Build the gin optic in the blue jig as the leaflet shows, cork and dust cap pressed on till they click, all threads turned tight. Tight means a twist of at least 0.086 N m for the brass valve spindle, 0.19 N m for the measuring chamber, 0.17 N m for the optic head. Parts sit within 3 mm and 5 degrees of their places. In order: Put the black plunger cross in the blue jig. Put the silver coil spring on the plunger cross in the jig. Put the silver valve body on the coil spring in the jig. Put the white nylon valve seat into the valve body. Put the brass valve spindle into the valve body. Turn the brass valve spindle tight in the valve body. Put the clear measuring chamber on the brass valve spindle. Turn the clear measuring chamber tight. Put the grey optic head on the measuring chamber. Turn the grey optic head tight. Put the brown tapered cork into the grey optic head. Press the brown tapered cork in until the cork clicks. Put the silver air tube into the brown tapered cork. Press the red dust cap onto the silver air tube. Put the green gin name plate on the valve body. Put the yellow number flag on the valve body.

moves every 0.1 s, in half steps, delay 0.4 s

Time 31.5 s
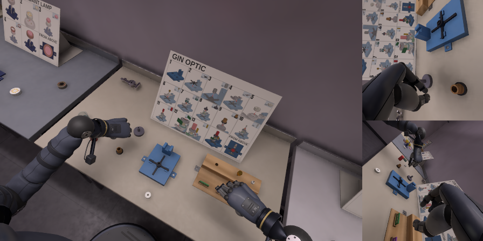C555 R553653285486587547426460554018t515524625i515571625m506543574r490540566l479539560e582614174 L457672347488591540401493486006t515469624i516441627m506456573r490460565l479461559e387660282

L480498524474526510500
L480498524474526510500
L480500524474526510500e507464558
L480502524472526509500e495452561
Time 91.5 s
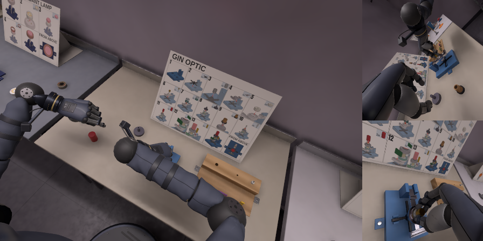C555 R498668319500600500590500545010t515534625i524559626m506559625r490543556l478542551e543623265 L437653345546587515414541530022t515479624i515427625m507457574r490460566l478461559e369652282

R501500498500468500500t500495500i500507500m500506500r500500501l500499501
R500500500500446500500i500505499m500504500r500498503l501498503
R503500499500422500500t500498499i500503499m500502500r500499506l501498505
R503498499500406500500i500500499r500499504
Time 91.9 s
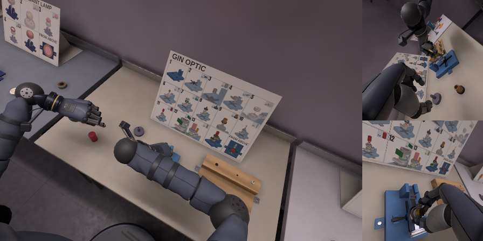C555 R498668319500600500588500547015t515532625i524561626m506561625r490542556l478542551e545620266 L437653345546587515414541530022t515479624i515427625m507457574r490460566l478461559e369651282

R503498499500400500500i500499500r500500503
R503500499499398502500r500500502l500500502
R501500498499398502500r500500502e563454456
R500498500499402502500r500500502l500500502
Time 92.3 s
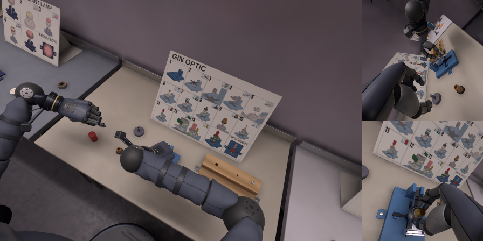C555 R498668319501600500558500581023t515528624i524566625m506566625r490541561l479539555e557614260 L437653345546587515414541530022t515479624i515427625m507457574r490460566l478461559e369652282

R502498501499408502500r500500502
R502498501501414503500r500500502l501500502
R502498501501424503500r500500502e506444507
R503498503499434502500
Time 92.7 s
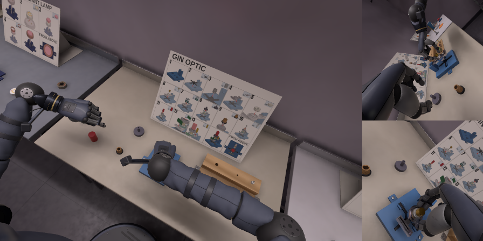C555 R498668319501600499487501599023t515528624i524565625m506566625r490541563l478539557e570605252 L438653345546587515414541530022t515479624i515427625m507457574r490460566l478461559e369652282

R503498503500438500500
R500500504502438501500e490524507
R499500502499434502500e484556506
R500500500499430502500e476566509
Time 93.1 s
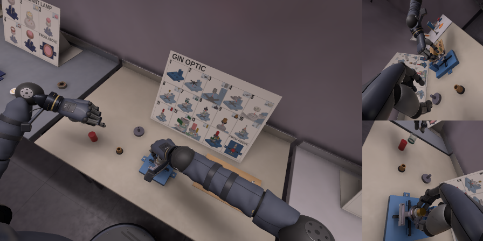C555 R498668319501600500433501575023t515528624i524565625m506566625r490541566l479539559e572594252 L438653345546587515414541530022t515479624i515427625m507457574r490460566l478461559e369651282

R500500500499420502500
R500500500500408500500
R497498501500400500500
R497500501500398500500e420498565
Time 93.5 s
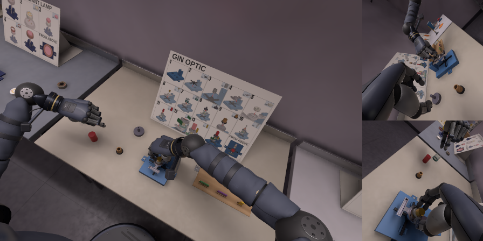C555 R499668320501600500407501536023t515528624i524565625m506566625r490541566l479539560e569603254 L437653345546587515414541530022t515479624i515427625m507457574r490460566l478461559e369651282

R499500502501398498500
R501500503501398498500
R500500500499408497500
R500500500499422497500e426480539
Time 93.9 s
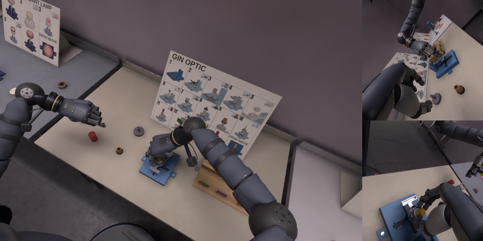C555 R498668319500600500405500470023t515528624i524565625m506566625r490541566l479539560e555607265 L437653345546587515414541530022t515479624i515427625m507457574r490460566l478461559e369651282

R502500501502450496500
R502498501502478496500
hold
hold
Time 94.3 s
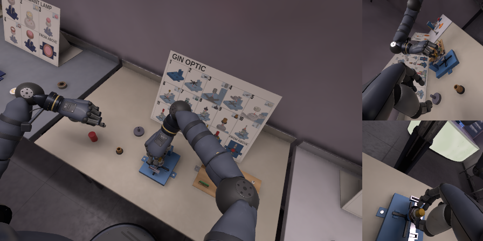C555 R498668320499600499447499415023t515528624i524565625m506566625r490541566l479539560e538604275 L437653345546587515414541530022t515479624i515427625m507457574r490460566l478461559e369651282

Ri500499500m500498500
R500500500500502500500t500504500i500495500m500495500
hold
Ri500495500m500495500
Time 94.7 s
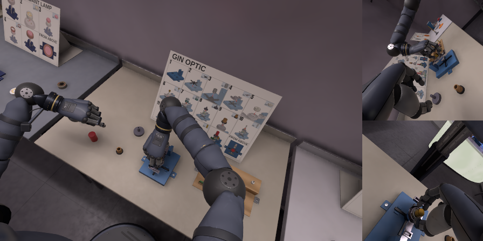C555 R498668320500600500461500408023t515528624i524565625m506566625r490541566l479539560e536603276 L437653345546587515414541530022t515479624i515427625m507457574r490460566l478461559e369651282

Rt500503500i500495500m500495500
R500500500500502500500t500503500i500495500m500495500
R500500500500508500500t500499500i500495500m501500500
R502502501500518500500t500503499i499499499m500498499
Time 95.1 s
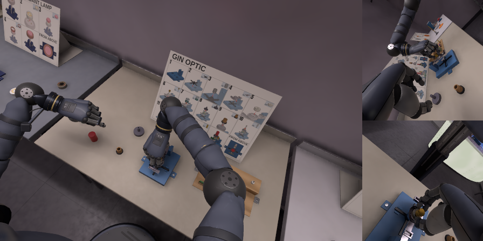C555 R498668320500600500460500408015t515531624i524561625m506561625r490541566l479539560e536603276 L437653345546587515414541530022t515479624i515427625m507457574r490460566l478461559e369651282

R502502501500540500500t501508498i499498499m500497498r500500498l500500498
R502502501500564500500t501509498r500500497
R503500499502586501500i499497499m500496498l501500497e580510459
R503500497502598501500t502508498i499496498m500495498r500500497
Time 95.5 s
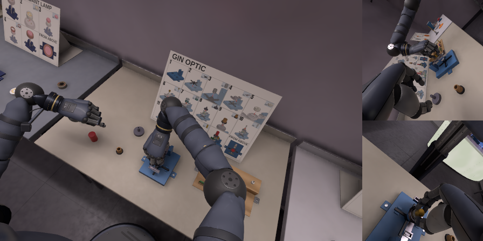C555 R498668320500600500456500410013t515531624i525557626m506559626r490541566l479539560e538604275 L437653345546587515414541530022t515479624i515427625m507457574r490460566l478461559e369651282

R503500497500602500500t502509497i499495498r500500497l501501497
R501500498500604500500t502510497e581504438
R501500498502602501500m499494497r500500497l500500498
R501500498502598501500l500500498e564476445
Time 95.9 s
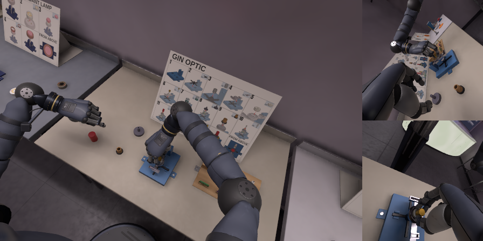C555 R498668320501600500418501443011t514533624i524558626m506559625r490540563l479539557e553606267 L437653345546587515414541530022t515479624i515427625m507457574r490460566l478461559e369651282

R501500498502588501500r500501497l500500498
R501500498502578501500
R499500497502570501500m500495498r500501498l500501498e522478481
R499500497500568500500
